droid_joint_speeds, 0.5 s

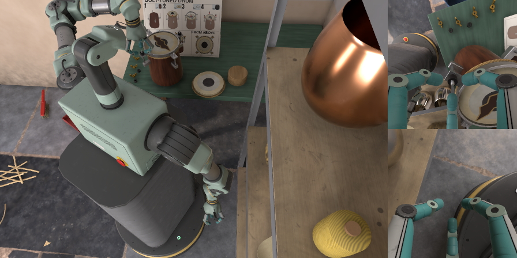R joints 17 19 -108 39 -134 47 117, 88 -314 333, -34 -25 -91, -28 95 -15, 36, tips 0 -26 146, 22 13 147, -22 13 147. L joints 100 59 -88 120 -121 118 64, 411 285 993, 0 0 -100, 75 66 0, 34, tips 0 25 132, 21 -13 133, -21 -13 132. Torso joints 338. Base. Camera -224 -482 1839, 42 33 -85, 56 -83 -4

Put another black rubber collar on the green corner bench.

[0.00, 0.00, 0.00, 0.00, 0.00, 0.00, 0.00, 0.75, 0.000, 0.000, 0.000, 0.000, 0.000, 0.000, 0.000, 0.000, 0.000, -0.06, -0.01, -0.02, 0.01, -0.03, -0.04, 0.03, 0.82, 0.000, -0.008, -0.001, -0.008, 0.006, -0.002, 0.008, 0.003, -0.002, 0.000, 0.000, 0.000, 0.000]
